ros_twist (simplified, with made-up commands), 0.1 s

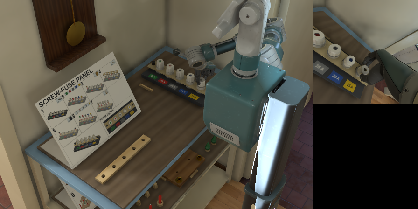R 416 -375 103, 0 0 -100, 8 -100 0, 32, tips 14 22 124, 24 70 125, 6 70 125, -10 43 56, -22 42 50. Base. Camera -353 931 1309, 46 -58 -67, -79 -62 0

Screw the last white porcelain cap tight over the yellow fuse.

twist: {linear: {x: -0.005, y: 0.000, z: 0.008}, angular: {x: 0.01, y: 0.00, z: 2.08}}
gripper: {position: 0.040}
thumb: {thumb_x: 0.003, thumb_y: -0.016, thumb_z: 0.001}
index: {index_x: 0.000, index_y: 0.017, index_z: 0.000}
middle: {middle_x: 0.000, middle_y: 0.018, middle_z: 0.000}
ring: {ring_x: 0.001, ring_y: -0.013, ring_z: 0.016}
little: {little_x: -0.007, little_y: -0.002, little_z: 0.014}
cmd_vel: {linear: {x: 0.000, y: 0.000}, angular: {z: 0.00}}
